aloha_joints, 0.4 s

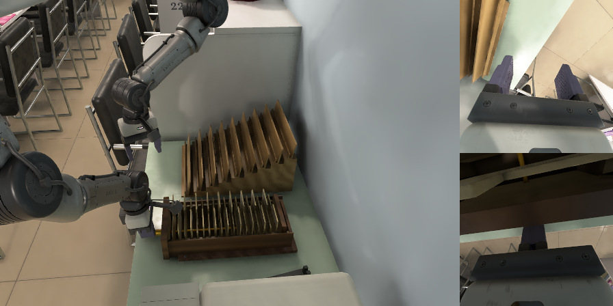R joints 20 9 -103 67 13 -53 73, 191 -5 25, 12 5 -99, 40 -92 0, 0. L joints 34 36 -124 114 7 -68 68, 114 158 165, 8 -3 -100, -72 -69 -4, 69. Torso joints 683. Base. Camera 580 -541 780, -23 76 -61, 95 30 1
[0.601, 0.627, -2.161, 1.997, 0.129, -1.188, 1.193, 0.74, 0.356, 0.159, -1.805, 1.164, 0.233, -0.918, 1.266, 0.00, 0.683, 0.000, 0.000, 0.000]

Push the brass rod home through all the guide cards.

[0.601, 0.627, -2.161, 1.995, 0.129, -1.187, 1.193, 0.74, 0.326, 0.277, -1.838, 1.427, 0.134, -1.061, 1.362, 0.25, 0.684, 0.000, 0.000, 0.000]
